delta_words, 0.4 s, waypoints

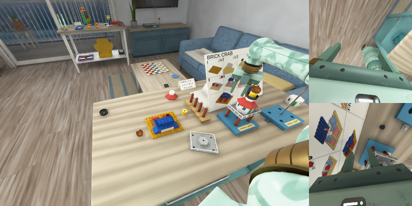R 425 385 512, -1 100 -1, 80 0 -60, 38. L -553 216 56, 0 100 0, 83 0 56, 110. Base. Camera 1279, 0 67 74, 100 0 0

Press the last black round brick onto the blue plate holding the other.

R right 75 down 12 near 21 cw 34 L right 0 B500500500
